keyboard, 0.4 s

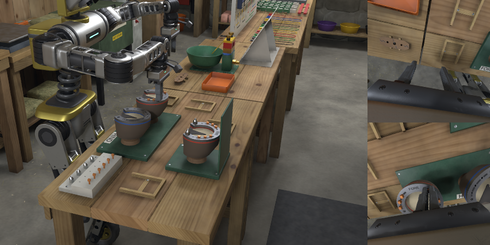R -82 651 1531, 0 100 0, -31 0 -95, 5. L -49 590 1931, 0 100 0, -34 0 -94, 60. Base. Camera 1653, 1 44 90, 100 -2 0

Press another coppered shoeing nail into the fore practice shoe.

R> r1 z12
